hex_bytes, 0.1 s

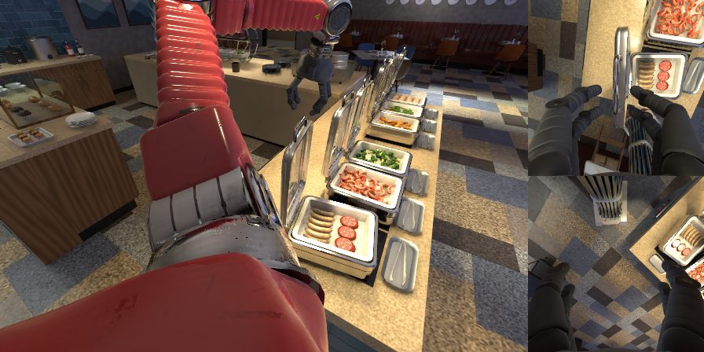R 357 125 64, 0 100 0, -21 0 98, 126, tips 18 -74 147, 18 74 147, -18 74 147, -18 -74 147. L 124 253 688, -10 97 23, 91 18 -38, 40, tips 18 27 147, 18 -28 147, -18 -28 147, -18 28 147. Camera 835, 0 60 80, 100 0 0

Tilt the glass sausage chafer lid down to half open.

8008008008008008000008008008008008008008008008008008008008028028AA800800800C5F800800800800800800800800800800800800
